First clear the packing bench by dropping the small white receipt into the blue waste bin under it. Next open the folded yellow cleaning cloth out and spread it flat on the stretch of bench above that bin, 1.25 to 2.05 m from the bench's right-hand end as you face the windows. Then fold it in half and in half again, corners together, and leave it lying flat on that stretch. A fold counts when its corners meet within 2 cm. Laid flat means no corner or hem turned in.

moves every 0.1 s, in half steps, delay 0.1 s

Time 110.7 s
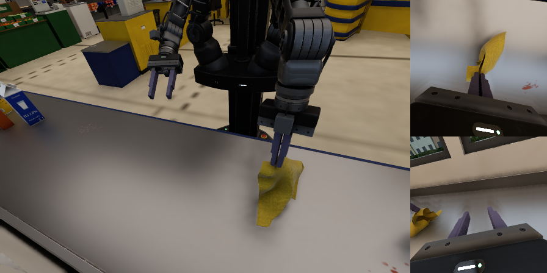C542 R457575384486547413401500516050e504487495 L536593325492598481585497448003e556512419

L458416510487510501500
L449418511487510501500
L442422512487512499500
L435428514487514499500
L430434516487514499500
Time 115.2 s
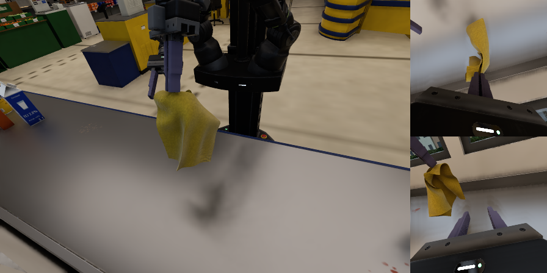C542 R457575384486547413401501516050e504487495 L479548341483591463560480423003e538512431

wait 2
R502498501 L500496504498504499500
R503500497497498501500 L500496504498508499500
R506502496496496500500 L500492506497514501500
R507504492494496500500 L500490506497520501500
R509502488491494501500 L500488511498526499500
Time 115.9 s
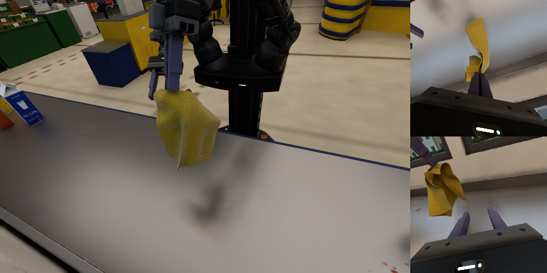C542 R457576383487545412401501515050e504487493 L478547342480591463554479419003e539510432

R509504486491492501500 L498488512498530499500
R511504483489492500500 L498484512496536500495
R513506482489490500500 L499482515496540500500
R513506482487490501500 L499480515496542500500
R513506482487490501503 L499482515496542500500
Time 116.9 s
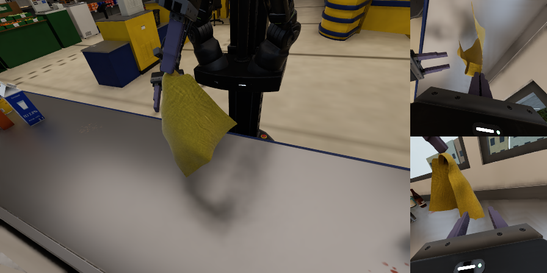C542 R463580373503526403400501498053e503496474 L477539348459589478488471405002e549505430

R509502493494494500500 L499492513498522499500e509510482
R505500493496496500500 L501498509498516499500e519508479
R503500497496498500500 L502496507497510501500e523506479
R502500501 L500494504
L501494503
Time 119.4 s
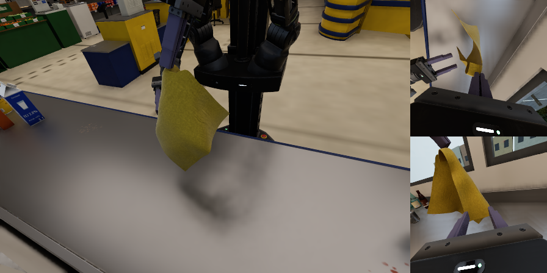C542 R465580370506521402400501494053e502499469 L476538350456588483473469409002e553507425

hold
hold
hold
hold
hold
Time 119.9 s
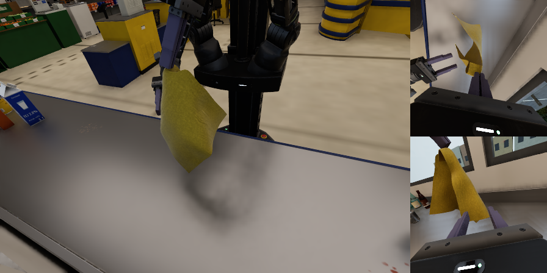C542 R465580370506521402400501494053e502499469 L476538350456588483473469409002e553507425

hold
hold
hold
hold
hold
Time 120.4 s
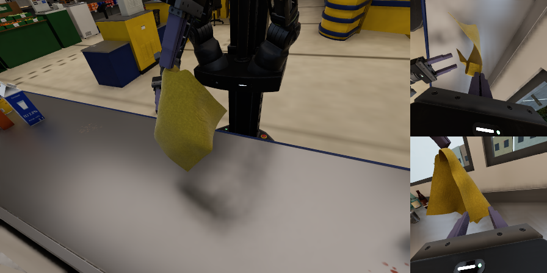C542 R465580370506521402400501494053e502499469 L476538350456588483473469409002e553507425

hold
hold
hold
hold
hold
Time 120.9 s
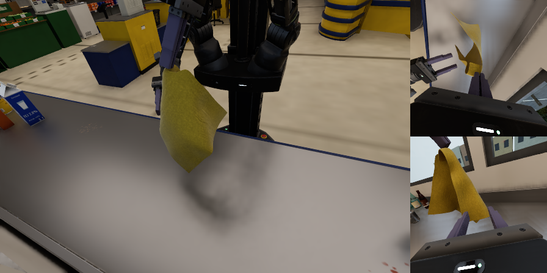C542 R465580370506521402400501494053e502499469 L476538350456588483473469409002e553507425

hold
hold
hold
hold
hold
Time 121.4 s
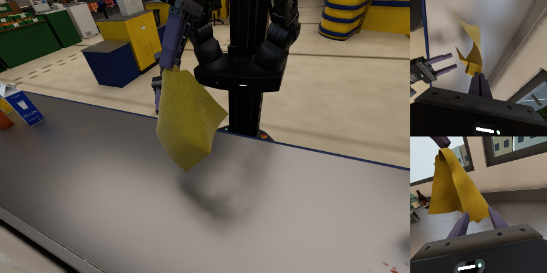C542 R465580370506521402400501494053e502499469 L476538350456588483473469409002e553507425

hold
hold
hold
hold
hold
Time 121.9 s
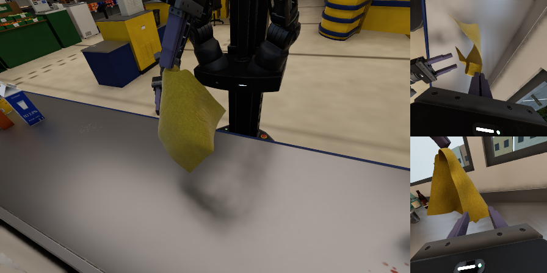C542 R465580370506521402400501494053e502499469 L476538350456588483473469409002e553507425

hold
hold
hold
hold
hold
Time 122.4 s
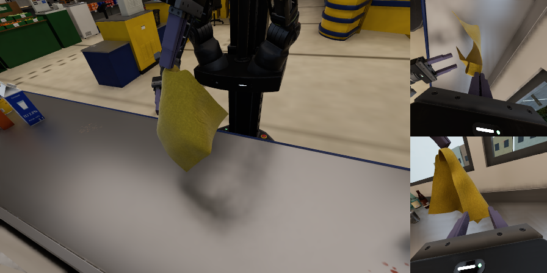C542 R465580370506521402400501494053e502499469 L476538350456588483473469409002e553507425

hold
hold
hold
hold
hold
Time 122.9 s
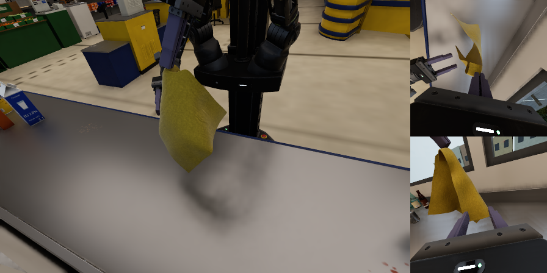C542 R465580370506521402400501494053e502499469 L476538350456588483473469409002e553507425

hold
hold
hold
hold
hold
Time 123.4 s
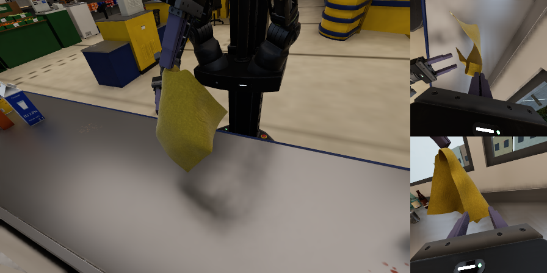C542 R465580370506521402400501494053e502499469 L476538350456588483473469409002e553507425

R507502509500508500504e522502504
R515506516502518501505e544500514
R526510521502532501500e570500529
R531514520502542501500e595510538
R531520509504546500500e610528537
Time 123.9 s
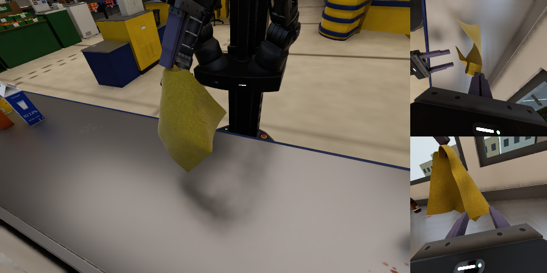C542 R469582374489522403401500511058e511499472 L476538350456588483473469409002e553507425

R526520495504544500500
R514518480503534499500
R503516469501522498500
R490514464500512500500
R484512464
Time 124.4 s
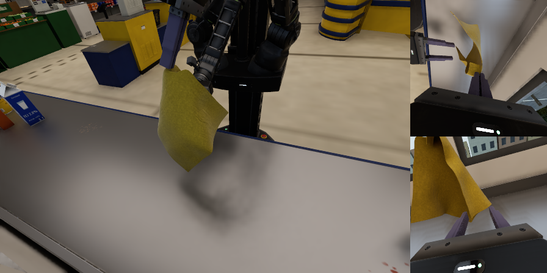C542 R473587369461524411409501541058e534509477 L477538350456588483473469409002e553507425

R485508471
R490504481500500500460
R497500492500500500460
R500498500500498500460
hold
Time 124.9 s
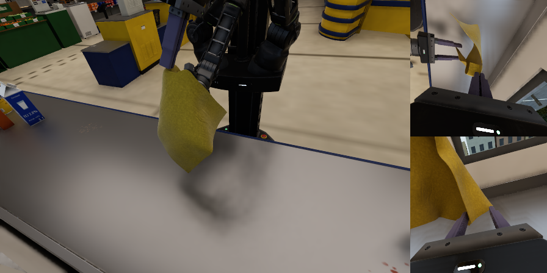C542 R470589362460524412409500542058e533513471 L477538350456588483473469409002e553507425

hold
R499498502500500500460
R499498502500500500460
R499498502500500500467
hold
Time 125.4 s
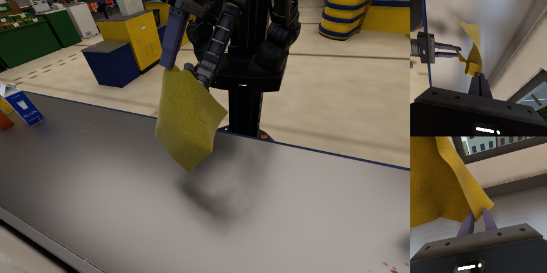C542 R470589363460525412409500541020e533513471 L477538350456588483473469409002e553507425

hold
hold
hold
hold
hold
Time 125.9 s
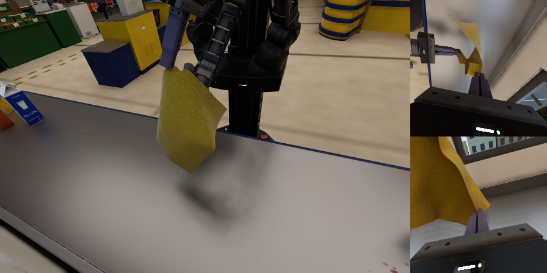C542 R470589363460525412409500541002e533513471 L477538350456588483473469409002e553507425

hold
hold
hold
hold
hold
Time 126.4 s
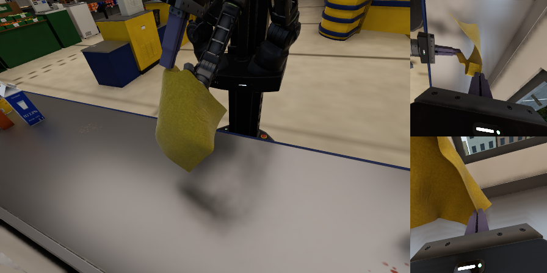C542 R470589363460525412409500541002e533513471 L477538350456588483473469409002e553507425

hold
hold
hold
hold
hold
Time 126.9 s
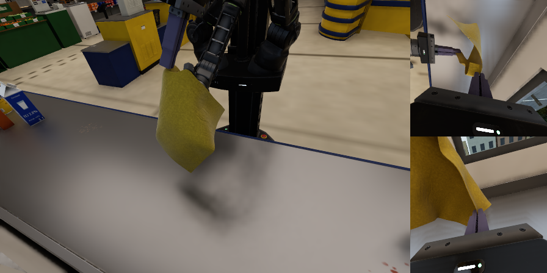C542 R470589363460525412409500541002e533513471 L477538350456588483473469409002e553507425

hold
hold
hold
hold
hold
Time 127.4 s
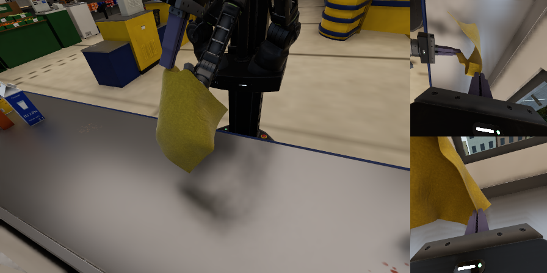C542 R470589363460525412409500541002e533513471 L477538350456588483473469409002e553507425

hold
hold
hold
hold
L500498504500500500523
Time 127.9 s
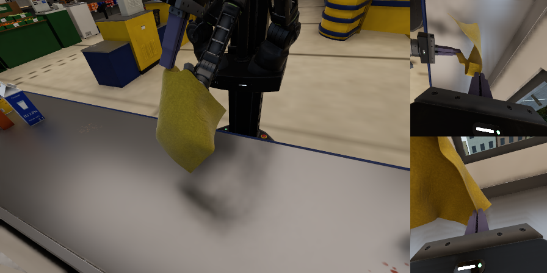C542 R470589363460525412409500541002e533513471 L477538350456588483473469409002e553507425

hold
hold
hold
hold
hold
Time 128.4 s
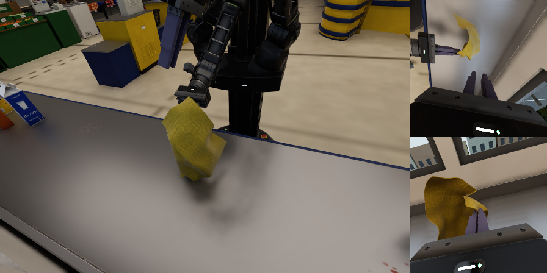C542 R470589363460525412409500541002e533513471 L477537350456588483473469409021e553507425

hold
hold
R499496502 L504498501496504499509
R495492502503498503500 L515498501491512496500
R490486503506496507500 L530494501482522495518
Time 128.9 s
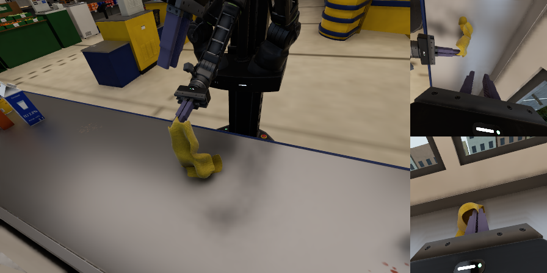C542 R470589362460525412409500541002e533512471 L477538350456588483471468410025e554506425

R485482505509494510500 L550490498472534496500
R481476504514492514500 L565492499462546492513
R477470504517490517500 L571496499457552490500
R470464506520488520500 L568506502453554489500
R463458507525486524500 L562522506450554485500
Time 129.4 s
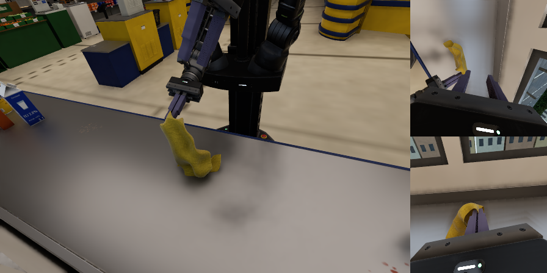C542 R465583363463531412407483533002e527506474 L493537348453584472438446443045e571495434

R459452508528484528500 L554536514449552483500
R454448508531482531500 L549548518449550483500
R452446508533480532500 L542556520447550482500
R450446509533480532500 L537558521447548482500
R452446509529482530500 L528552521451546483500
